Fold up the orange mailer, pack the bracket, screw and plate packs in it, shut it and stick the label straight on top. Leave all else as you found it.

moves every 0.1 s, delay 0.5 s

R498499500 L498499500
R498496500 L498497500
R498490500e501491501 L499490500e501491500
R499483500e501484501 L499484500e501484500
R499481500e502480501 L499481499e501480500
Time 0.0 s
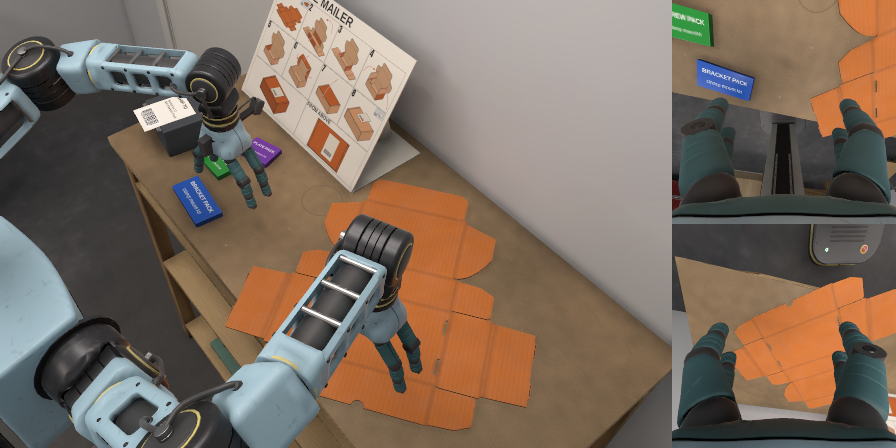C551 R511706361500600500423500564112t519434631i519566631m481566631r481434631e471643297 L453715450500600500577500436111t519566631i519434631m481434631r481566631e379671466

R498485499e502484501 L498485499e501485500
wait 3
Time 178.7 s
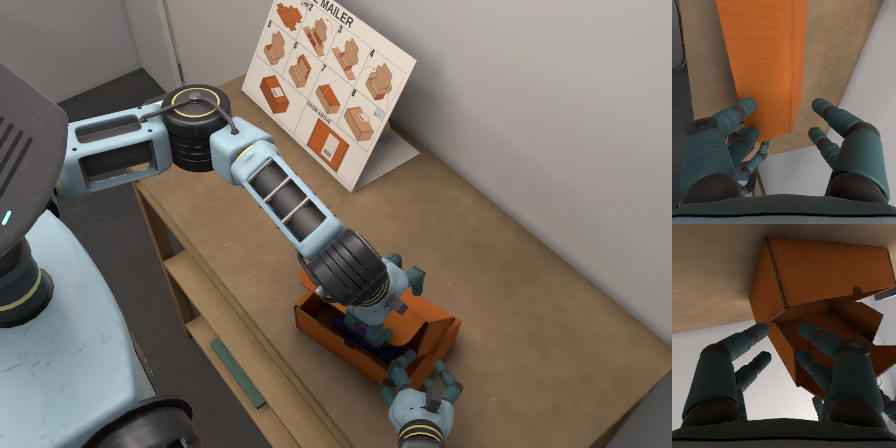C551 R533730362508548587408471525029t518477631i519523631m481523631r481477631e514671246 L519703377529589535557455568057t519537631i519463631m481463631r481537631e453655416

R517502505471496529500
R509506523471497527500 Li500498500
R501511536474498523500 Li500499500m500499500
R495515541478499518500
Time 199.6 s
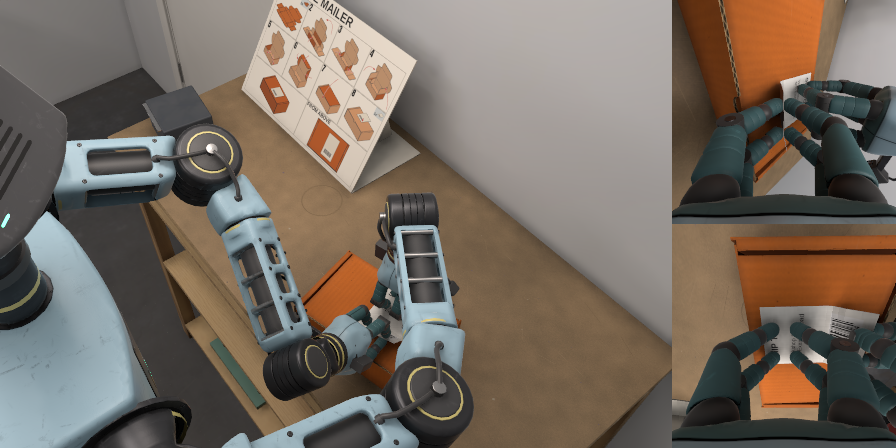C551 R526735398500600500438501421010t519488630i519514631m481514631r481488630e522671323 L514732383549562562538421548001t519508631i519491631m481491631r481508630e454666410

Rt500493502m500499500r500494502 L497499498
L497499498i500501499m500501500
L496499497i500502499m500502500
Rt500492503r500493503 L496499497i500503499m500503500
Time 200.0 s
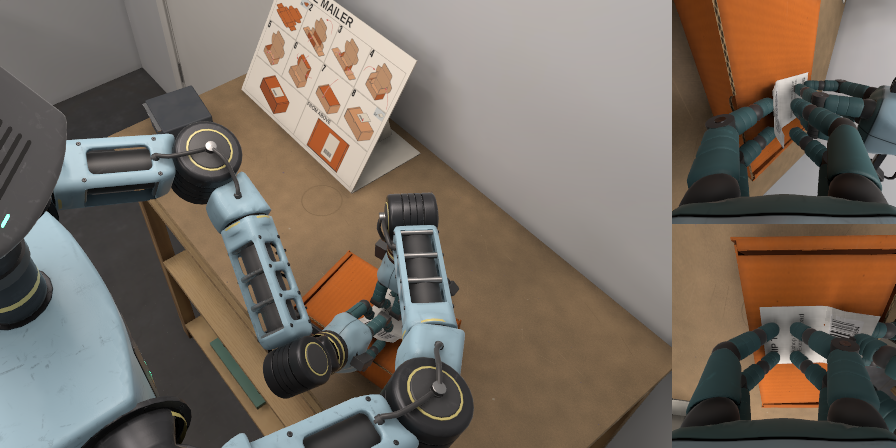C551 R526735398500600501438501421010t519488630i519514631m481514631r481487630e522671323 L514732383549561562538421548017t519515631i519481631m481482631r481514631e454666410

Rm500499500 L496499497i500503499m500504500
L496499497i500504499
Rt500492503 Li500504500m500504500
Rt500491503r500493503 Lm500504499
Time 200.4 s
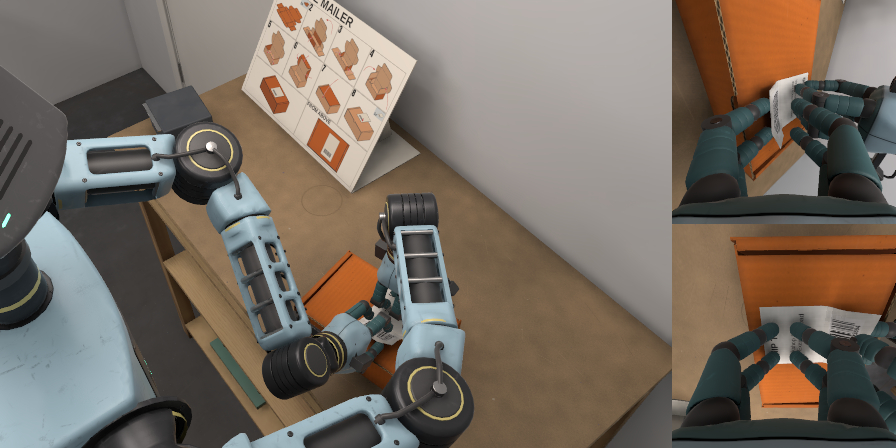C551 R526735398500600500438501422010t519487630i519514631m481514631r481487630e522671323 L514732383549561562538421548019t519515631i519479631m481480631r481515631e454666410

Rm500501500r500492503 Lm500504499
hold
hold
Rr500492503 L498500499m500503498
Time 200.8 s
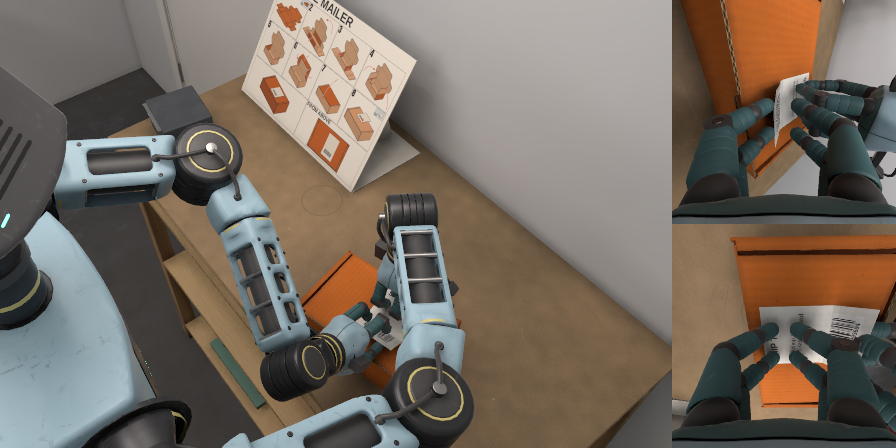C551 R526735398501600501438501422010t519487631i519514631m481513631r481487631e522671323 L513732382549561562538421548015t519515631i519483630m481482632r481515631e454666410

Rt500491503 L497500498
L497500497
Rt500490503r500491503 L496499496m500501499
Rt500491502 L496499497
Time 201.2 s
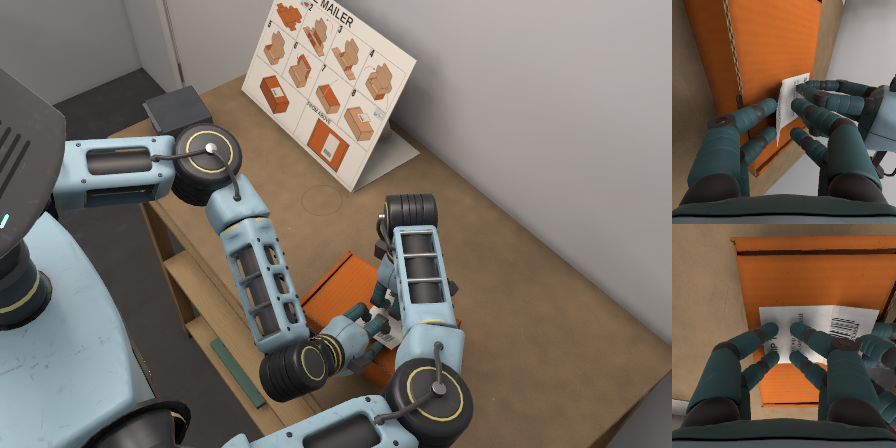C551 R526735398501600501438501422011t519487631i519514631m481514631r481487631e522671323 L513732382549561562538421548013t519515631i519485631m481484632r481515631e454666410

L497500498m500499501
Lm500499501
hold
Rr500492502
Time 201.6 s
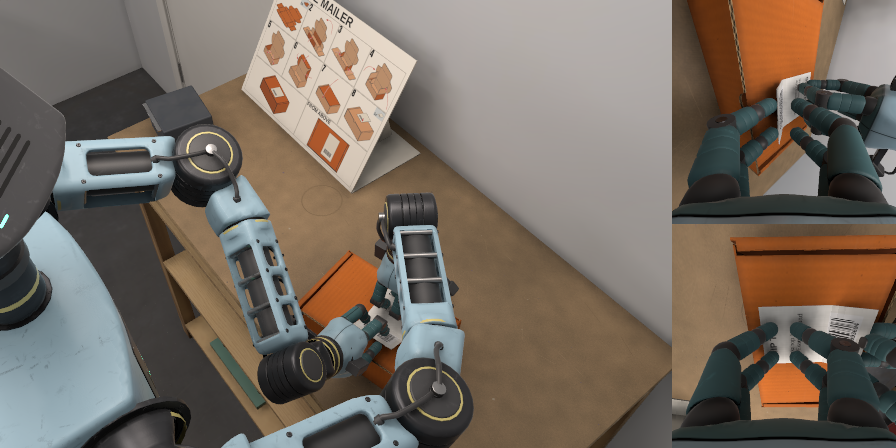C551 R526735398501600501438501422012t519486631i519514631m481514631r481486631e522671323 L512732381549561562538421548013t519515631i519485631m481486630r481515631e454666409

Rt500493502
hold
Rt500494502
hold
hold
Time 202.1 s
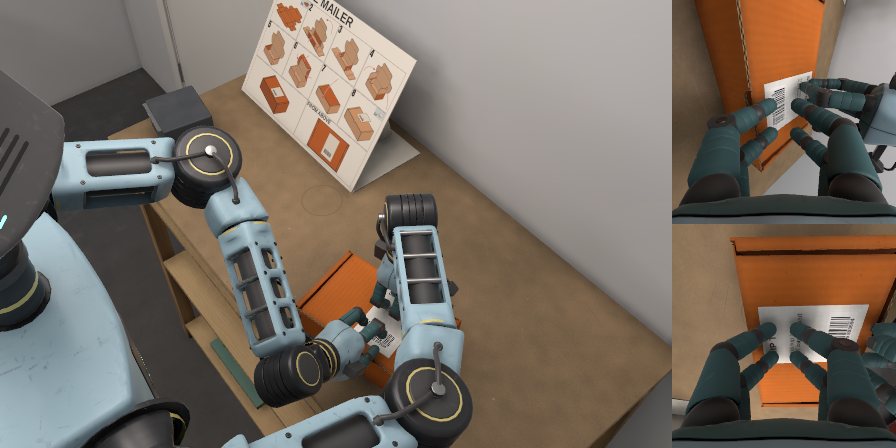C551 R526735398501600501438501422013t519485631i519514631m481514631r481486631e522671323 L512732380549561562538421548013t519515631i519485631m481485631r481515631e454667409

Rt499494502 L499501502
L499501503
Rt499495502
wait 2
L497500497
R499506500 L494500494
R499505500 L492500491
Rt499495502 L489498492499501501500e501496498
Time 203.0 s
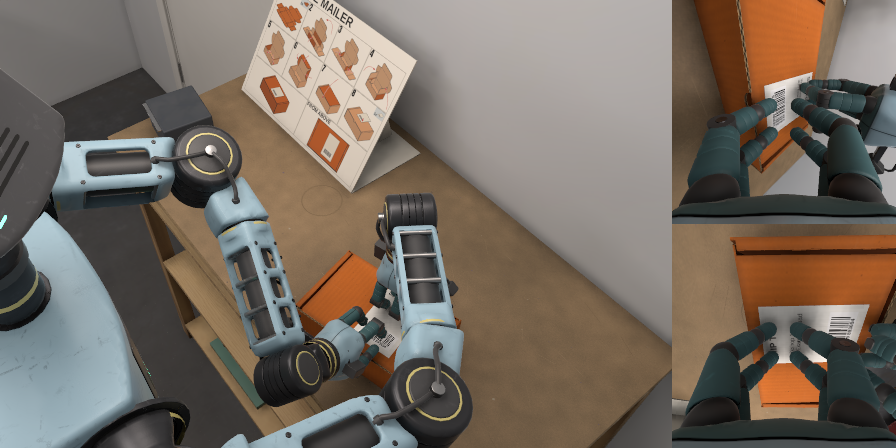C551 R526735398501600501438501422012t519485631i519514631m481514631r481486631e522671323 L512732381549561562538421548013t519515631i519485631m481485631r481515631e454667409

R499504500 L474489500495507505500e496476520
R498503500t499496502 L459480511489513510500t500506500i500494500m500494500r500506500e484462546
R494503495 L452475529486513513500t500518500i500482500m500482500r500518500
R490504490r500494502 L455475545484510513500t500517500
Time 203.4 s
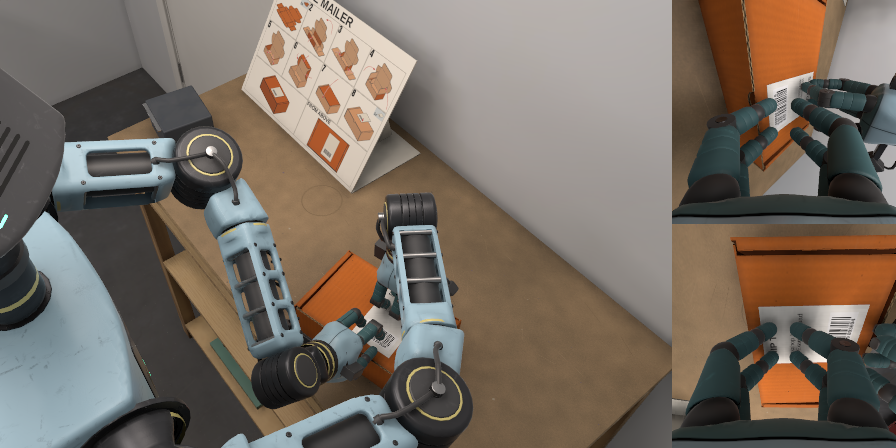C551 R526735398501600501438501421012t519485631i519514631m481514631r481486631e522671323 L510732379549561562538421548013t519515631i519485631m481485631r481515631e454667409

R486504485t500498501r500496501 L460477555484506513500i500488500
R484505482t500501500r500500501 L462479559484503513500
R484505480t500503499r500503500 L463479560484502513500e417473556
R484505479t500504499r500505499 L464479560484502512500e412476544
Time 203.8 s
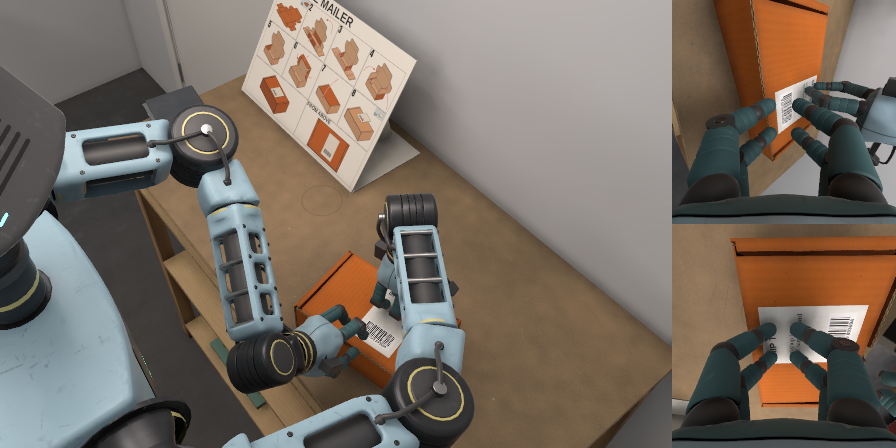C551 R526735398501600501438501422014t518484632i519514631m481514631r481483632e522671322 L500727381550571550550429551026t519522632i519479631m481479631r481521631e450658420

R485506479t500504498r500508498 L465479560483502512500
R485505479r500510498 L468480556484502511500
R485505480r500510498 L477485540488501508500
R485505480r500511498 L488491521
